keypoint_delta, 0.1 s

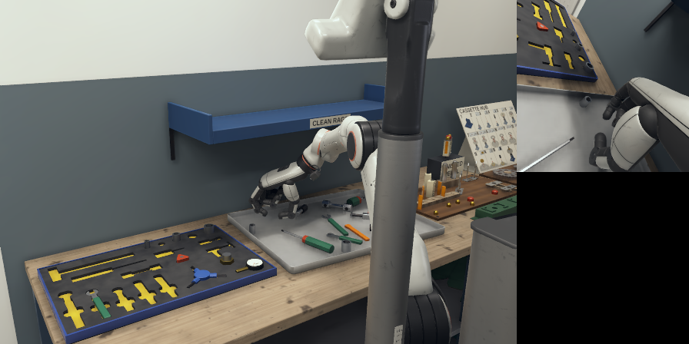R 41 576 1408, -10 99 10, -97 -12 22, 17, tips 24 40 154, 24 94 157, 9 61 105, -14 57 94, -30 56 85. Base. Camera 1436, 0 29 96, 100 1 0

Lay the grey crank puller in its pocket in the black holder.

R533502536498498510508498513t500500500i500500500m500501500r500500499l500500500
